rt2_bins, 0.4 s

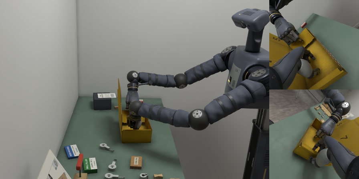R 612 -117 909, 4 3 -100, -5 100 3, 14, tips 15 26 124, 16 66 124, 7 44 70, -10 41 62, -21 40 56. L 605 31 868, 5 -1 -100, 2 100 -1, 21, tips 16 -22 124, 15 -71 125, 7 -44 74, -10 -40 66, -22 -39 59. Base. Camera 679 1526 1678, -4 -94 -35, -100 2 4

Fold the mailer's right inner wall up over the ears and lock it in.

0 128 127 127 124 127 127 254 128 129 128 128 127 128 128 128 125 128 129 125 128 128 126 128 128 128 128 128 128 203 128 129 128 128 127 128 128 128 128 128 128 128 128 128 128 128 128 128
